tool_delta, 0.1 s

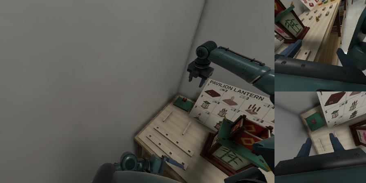R 350 325 505, 22 95 22, 58 5 -81, 56. L 154 531 93, 90 39 -21, -41 55 -73, 110. Base. Camera 628, 0 62 79, 100 0 0

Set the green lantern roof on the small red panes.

R500501500500500500500 L500500501500500500500 B502502510
